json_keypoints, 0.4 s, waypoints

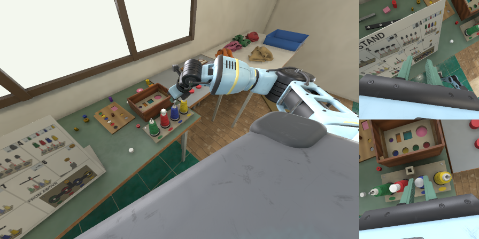R 578 -253 960, 49 12 -87, 25 -97 1, 21. L 418 347 1124, 45 -21 -87, -42 -91 0, 32. Base. Head -30 50. Camera 153 -38 1362, 56 -32 -77, -50 -87 0
{"right": {"points": [519.8, -267.3, 1064.2, 573.2, -233.6, 960.2, 583.3, -273.2, 960.6]}, "left": {"points": [363.9, 372.9, 1228.0, 407.1, 323.8, 1124.1, 429.2, 370.8, 1124.0]}, "base": [0.0, 0.0, 0.000], "head": [-0.525, 0.873]}

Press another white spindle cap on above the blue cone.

{"right": {"points": [517.9, -267.4, 1053.8, 573.9, -243.8, 949.9, 578.8, -263.2, 950.0]}, "left": {"points": [363.8, 372.7, 1228.0, 407.1, 323.7, 1124.1, 429.1, 370.7, 1124.0]}, "base": [0.1, -0.3, 0.000]}
